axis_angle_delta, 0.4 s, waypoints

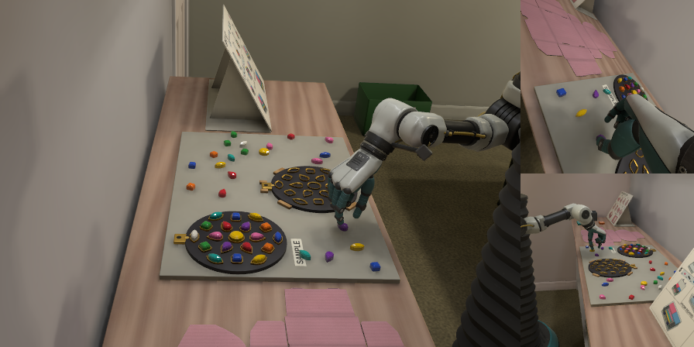R 437 -252 858, 0 0 -100, 100 10 0, 17, tips 15 25 124, 15 70 125, 6 44 74, -10 41 66, -22 39 60. Base. Camera 1140 510 1510, -46 -74 -49, -86 50 6

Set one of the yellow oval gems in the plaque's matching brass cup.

position: 1.3 3.8 0.1; rotation: 0.01 0.01 1.00 34.7; gripper: 1.8; thumb: 0.0 0.0 0.0; index: 0.0 0.0 0.0; middle: 0.0 0.0 0.0; ring: 0.0 0.0 0.0; little: 0.0 0.0 0.0
base: 0.0 0.0 0.1
